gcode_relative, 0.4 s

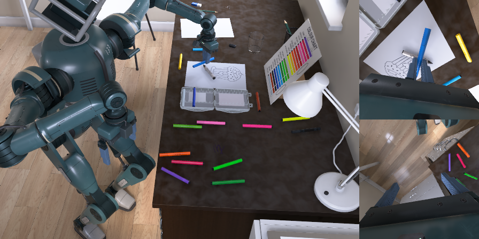R 400 -221 1065, -1 -1 -100, 0 100 -1, 110. L 234 594 838, 0 1 -100, -92 38 1, 11. Base. Camera 972 -772 1937, -39 60 -70, 83 55 1

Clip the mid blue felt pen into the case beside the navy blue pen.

T2 G91 G1 X26.5 Y-99.9 Z3.9 A-0.1 B-0.3 C28.4 S6.7
